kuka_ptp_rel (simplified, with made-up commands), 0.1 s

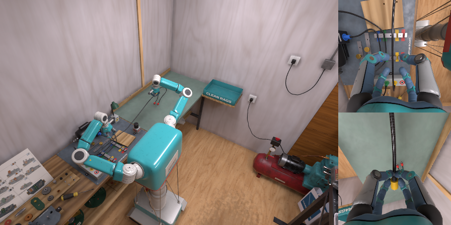R joints 99 111 -64 112 102 -105 75, 349 -506 1147, 23 -20 -95, 60 -74 30, 15, tips 0 -11 123, 9 0 122, 0 17 123, -18 0 124. L joints 99 43 -53 100 -70 100 -56, 396 65 1098, -2 -18 -98, -76 -64 14, 35, tips 0 24 123, 24 0 123, 0 -24 123, -24 0 123. Torso joints 384. Base. Camera -467 760 2226, 35 -67 -65, -87 -49 4

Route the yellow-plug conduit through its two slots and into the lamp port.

R: GRIP(0.0)
L: PTP_REL {A1 0.76, A2 -3.66, A3 -1.28, A4 -2.11, A5 -1.46, A6 -1.19, A7 1.03}
